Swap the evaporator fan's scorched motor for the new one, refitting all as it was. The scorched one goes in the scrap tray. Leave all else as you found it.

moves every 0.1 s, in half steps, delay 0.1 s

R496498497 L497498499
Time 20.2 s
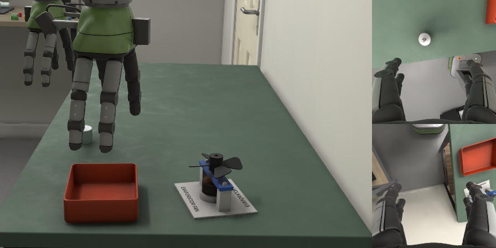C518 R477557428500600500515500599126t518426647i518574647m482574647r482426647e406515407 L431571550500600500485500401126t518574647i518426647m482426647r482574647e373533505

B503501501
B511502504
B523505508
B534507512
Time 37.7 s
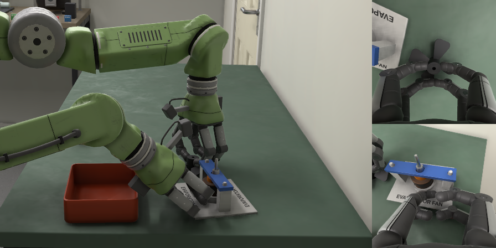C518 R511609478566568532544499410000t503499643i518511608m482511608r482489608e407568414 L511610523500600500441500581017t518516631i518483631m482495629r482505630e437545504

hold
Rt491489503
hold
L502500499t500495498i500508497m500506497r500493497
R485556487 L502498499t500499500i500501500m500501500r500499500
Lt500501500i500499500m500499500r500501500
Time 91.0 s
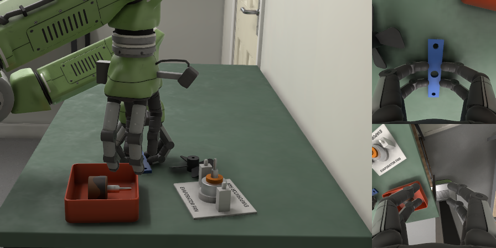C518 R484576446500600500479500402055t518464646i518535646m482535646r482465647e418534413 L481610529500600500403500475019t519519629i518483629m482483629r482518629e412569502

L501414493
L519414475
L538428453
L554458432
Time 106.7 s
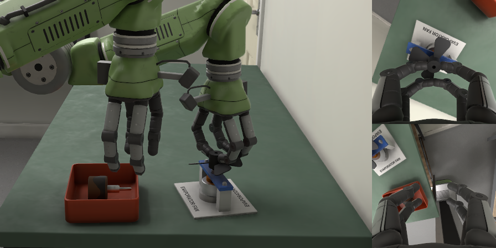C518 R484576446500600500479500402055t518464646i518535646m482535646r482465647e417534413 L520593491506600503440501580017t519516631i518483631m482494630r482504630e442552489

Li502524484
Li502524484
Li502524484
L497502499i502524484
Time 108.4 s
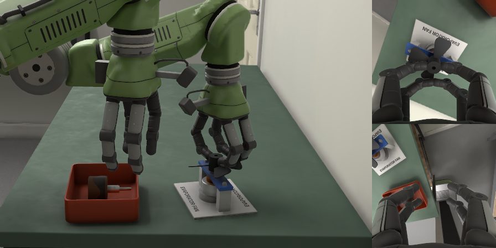C518 R484576446500600500479500402055t518464646i518535646m482535646r482465647e418534413 L521595491506600502440502580017t519516630i518483630m482494630r482504630e442552489

L497488499
L495488498
hold
L495498498
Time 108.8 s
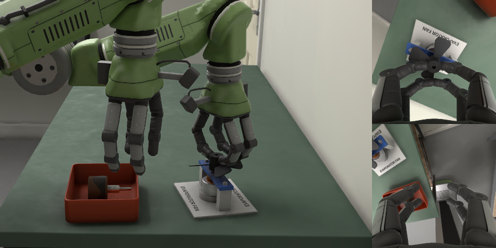C518 R484576446500600500479500402055t518464646i518535646m482535646r482465647e417534413 L521594491506600503440501580017t519516630i518483630m482494630r482504630e442552489

L497502499
L499506498
L499506498499500498500
L497506499
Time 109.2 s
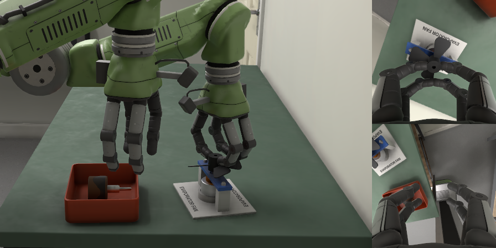C518 R484576446500600500479500402055t518464646i518535646m482535646r482465647e417534413 L521595491506600503440502580017t519516630i518483630m482494630r482504630e442552489

hold
hold
L496500500t500492496i500513494m500513493r500487492
L496494500t500499500i500501500m500501500r500499500
L497492499t500501500i500499500m500499500r500501500
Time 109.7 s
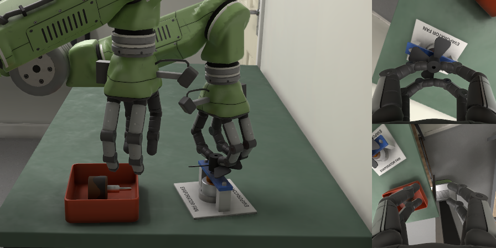C518 R484576446500600500479500402055t518464646i518535646m482535646r482465647e418534413 L521595491507600502440502580018t519516631i518482631m482494631r482504631e442552489

Lt500502500i500499500
L497494499t500502499i500499499m500499499r500501499
L497490499t500502499i500498499m500498499r500502499
L497478499t500508500i500492499m500488499r500512499
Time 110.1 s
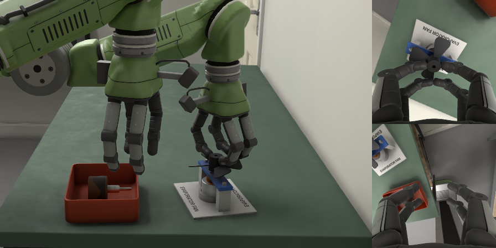C518 R484576446500600500479500402055t518464646i518535646m482535646r482465647e417534413 L521594491507600502440502580022t519519630i518480631m482492631r482506631e442552489

L495462498t499509500i500490500m500484500r500518500
L485442501t499505500i500493500r500516500
L473430504t499500500i500498500
L454432511t500498500i500502500
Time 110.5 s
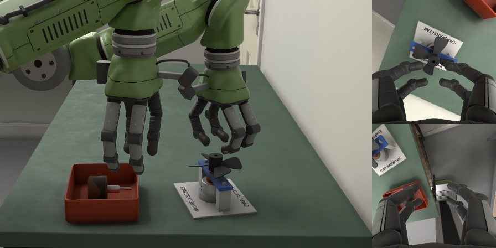C518 R484576446500600500479500402055t518464646i518535646m482535646r482465647e417534413 L519585491507600502440503580038t518526630i518472631m482477631r482522631e441548489

L442444512i500504500
L448460512i500503500
L461474507
L479488503
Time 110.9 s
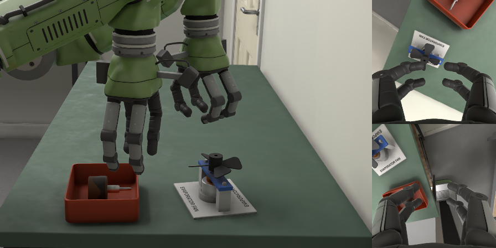C518 R484576446500600500479500402055t518464646i518535646m482535646r482465647e417534413 L509575494508600502440503580033t518525630i518475630m482476631r482525631e434545491

hold
hold
hold
hold
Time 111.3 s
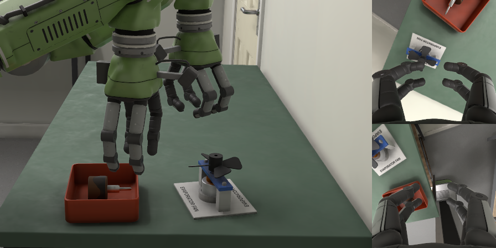C518 R484576446500600500479500402055t518464646i518535646m482535646r482465647e418534413 L508574494507600502440502580033t518525630i518475630m482476631r482525631e434544491

hold
hold
hold
hold
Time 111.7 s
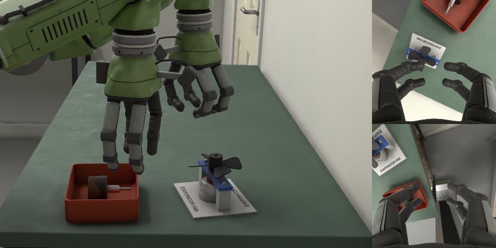C518 R484576446500600500479500402055t518464646i518535646m482535646r482465647e417534413 L508574494507600502440502580033t518525630i518475630m482476631r482525631e434544491

hold
hold
hold
hold
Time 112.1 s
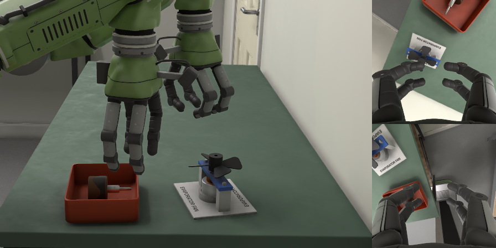C518 R484576446500600500479500402055t518464646i518535646m482535646r482465647e417534413 L508574494507600502440502580033t518525630i518475630m482476631r482525631e434544491

hold
hold
hold
hold
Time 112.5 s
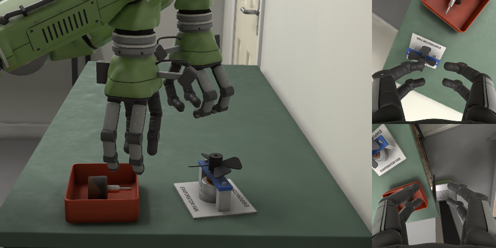C518 R484576446500600500479500402055t518464646i518535646m482535646r482465647e417534413 L508574494507600502440502580033t518525630i518475630m482476631r482525631e434544491

done
